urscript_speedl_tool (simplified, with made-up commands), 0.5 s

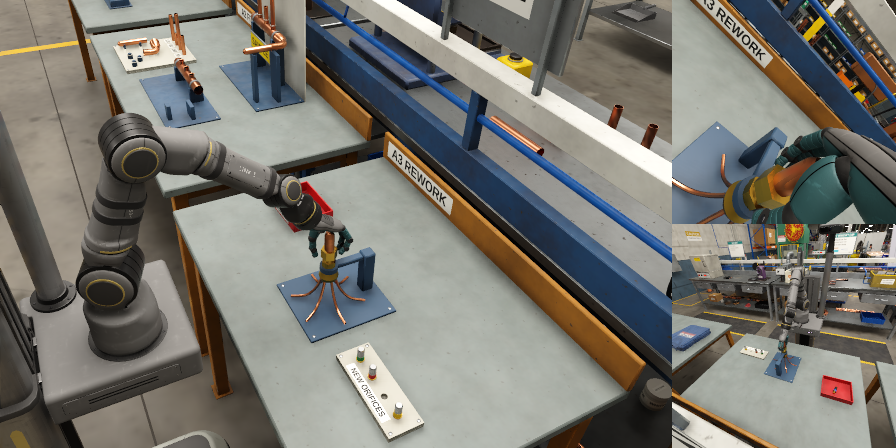R 7 863 977, -1 100 -1, 95 2 32, 45, tips 13 10 104, 20 67 105, 6 68 105. Base. Camera 1024, 2 63 78, 100 -3 0

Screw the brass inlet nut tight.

speedl(in_tool([0.000, 0.001, -0.001, 0.00, -0.01, -1.57]), a=5)
rq_move(113)
set_thumb([0.000, 0.000, 0.000])
set_index([0.000, 0.000, 0.000])
set_middle([0.000, 0.000, 0.000])
set_base([0.000, 0.000, 0.000])
